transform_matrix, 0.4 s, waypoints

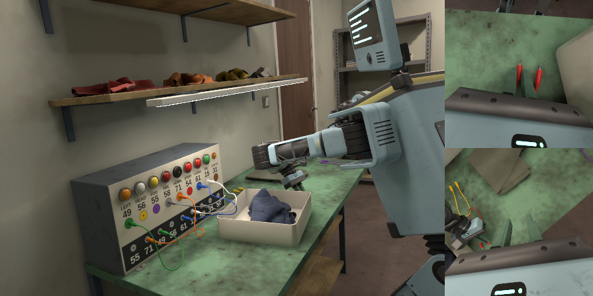R 476 -52 214, 58 0 -82, 0 -100 -1, 30. L 441 141 16, -56 -15 -81, -27 96 0, 11. Base. Camera -611 1023 560, 88 -42 -20, -45 -89 -10
right matrix: 0.818 -0.001 0.575 0.476 -0.004 -1.000 0.004 -0.052 0.575 -0.005 -0.818 0.214; gripper: 0.030
left matrix: -0.782 -0.272 -0.561 0.441 -0.223 0.962 -0.155 0.141 0.582 0.004 -0.813 0.016; gripper: 0.011
base: 0.000 0.000 0.000

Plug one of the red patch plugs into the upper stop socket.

right matrix: 0.850 -0.071 0.523 0.474 -0.063 -0.997 -0.033 -0.057 0.524 -0.005 -0.852 0.206
left matrix: -0.783 -0.272 -0.560 0.442 -0.224 0.962 -0.154 0.140 0.581 0.005 -0.814 0.033; gripper: 0.000
